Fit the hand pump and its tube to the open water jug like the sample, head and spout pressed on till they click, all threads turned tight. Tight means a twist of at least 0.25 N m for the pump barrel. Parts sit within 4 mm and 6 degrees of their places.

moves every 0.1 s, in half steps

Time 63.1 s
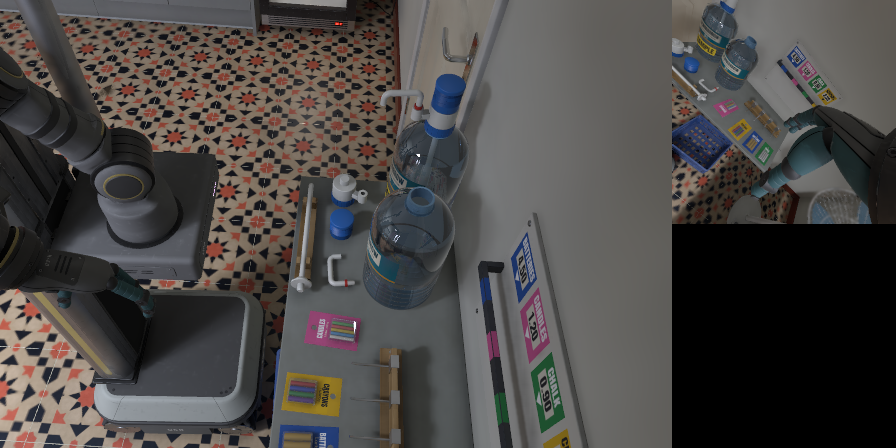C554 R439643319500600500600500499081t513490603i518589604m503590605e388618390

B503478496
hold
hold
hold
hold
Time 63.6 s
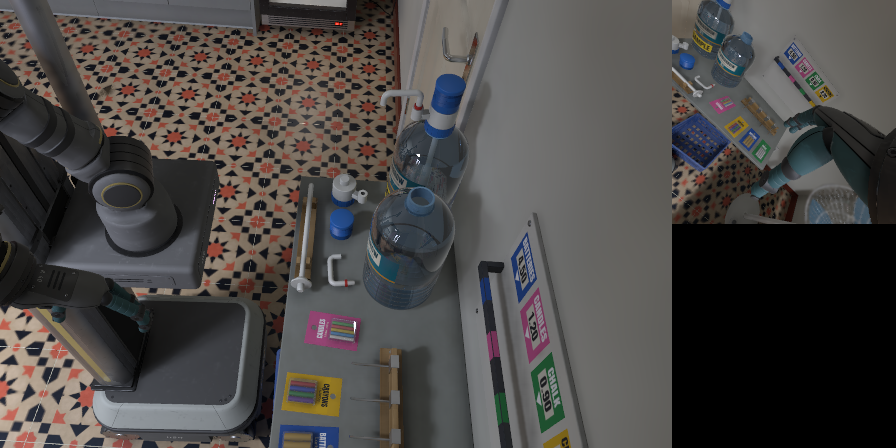C554 R439643316501600500600499499081t513490603i518589604m503590605e389618384

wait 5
Ri501500500m501500500
Ri502500500
Rm502500500
hold
hold
hold
hold
R513518510509500500500t500502501i500495501m500497500
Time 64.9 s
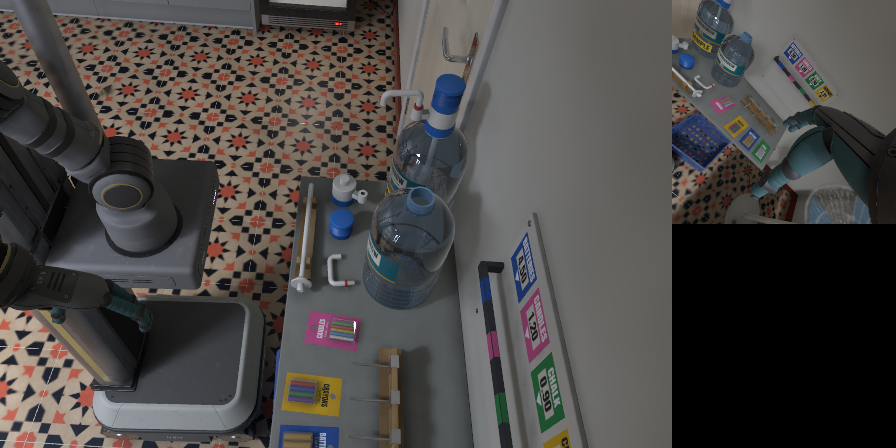C554 R439643316501600500600499499081t513490603i520589604m506590605e389618384

R525538522515502500500t500508501i500489501m500492500
R542564539527502499500t500512501i500486501m500488500
R554582551535504500500t500511501i500488500m500488500
R562596561544504500500t500509500i500489500m500488500
R568606568547504499500t500505499i500489500m500488500
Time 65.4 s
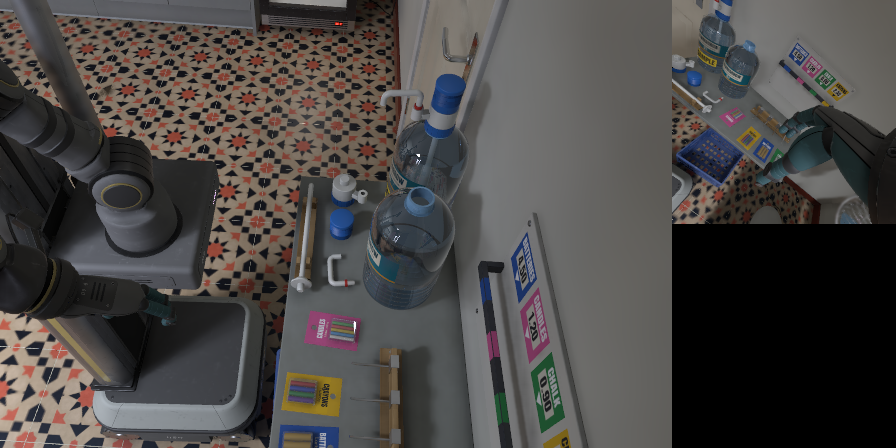C554 R446655324501598518600500497057t513503606i520571606m505575605e389618384

R570610569549504498500t500503498i500489500m500488500
R571614571549504498500t500507499i500495500m500490500
R571614571549506498500t500511500i500496500m500495500
R571614571548506500500t500503500m500499500
R571614571548506500500t501513499i500492498m500493498
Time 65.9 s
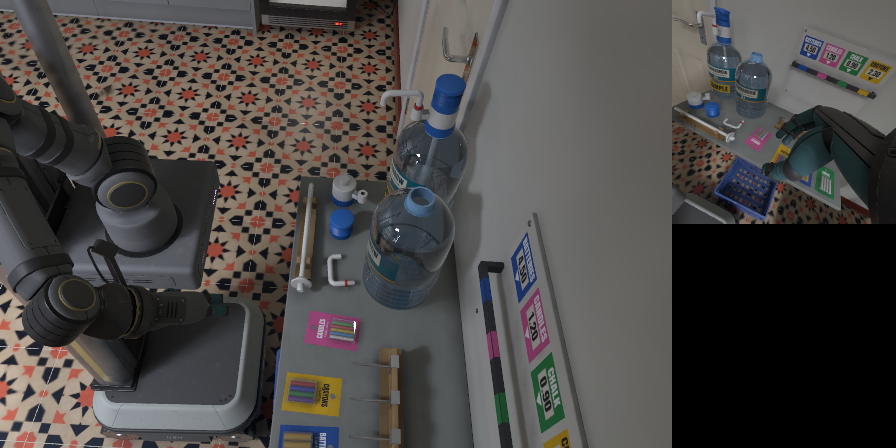C554 R460677339502587550600501494037t513512605i520561606m505562605e389620377

R571614571548504500500t500501500i500499500m500499500
R571616571549504498500t500504500
R571616571549504498500m500502501
R570616573548504500500i500502500
R570616573548506500500
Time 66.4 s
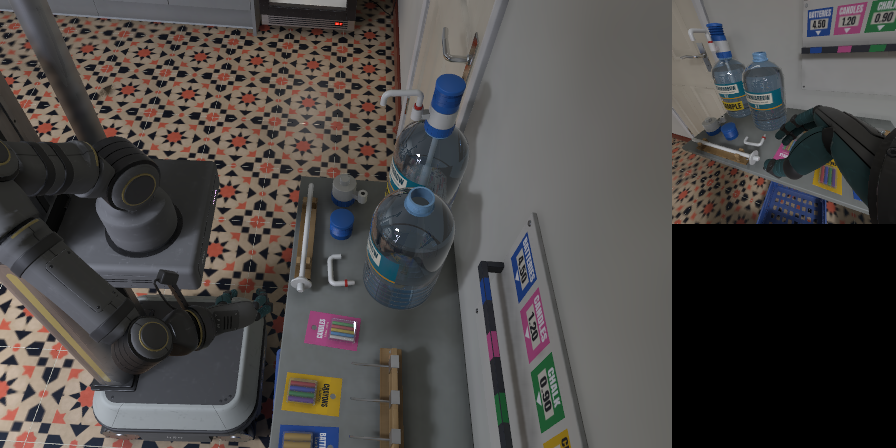C554 R474700354504564577600503492031t513517604i520560606m505561605e391632358

R570618573548506500500e534608399
R570618573547506499500
R566616572544504500500
R563610570541504501500
R554602564537504501500
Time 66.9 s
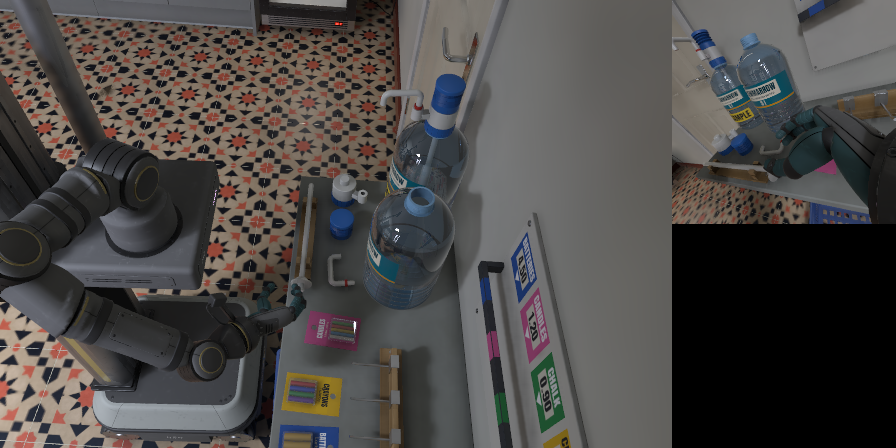C554 R487722369507536593599506490031t513517604i520561605m505561605e399656340

R544590557530504501500
R531578547522502501500e542584480
R519564535e541554488
R510542522504502500500e527528494
R506522511
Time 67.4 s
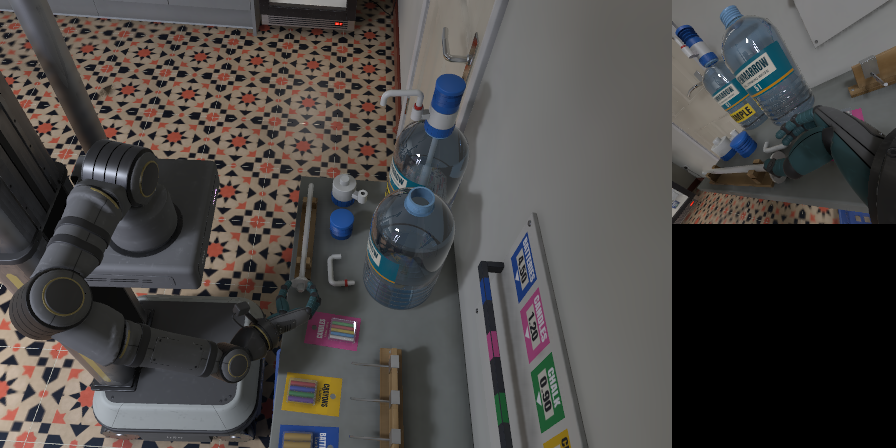C554 R493736378508521597599508490031t513517604i520561605m505561605e407673335

hold
R502500501500500500500
hold
hold
hold
R501512503
